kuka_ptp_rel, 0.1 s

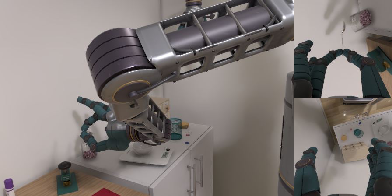R joints 2 32 5 85 -25 66 -77, 737 -257 447, 0 0 -100, 0 100 0, 202, tips 0 -119 232, 37 116 235, 0 116 235, -37 116 235. L joints 64 81 40 114 -27 -75 -83, 803 397 165, 95 28 -17, -26 34 -90, 0, tips 0 14 231, 37 -124 232, 0 -11 234, -37 -127 232. Torso joints 192. Camera -86 882 525, 71 -67 -23, -69 -72 -4

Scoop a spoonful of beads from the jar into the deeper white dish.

L: PTP_REL {A1 -1.29, A2 -1.51, A3 -0.09, A4 0.55, A5 3.41, A6 -0.20, A7 -3.16}
L: GRIP(0.2)
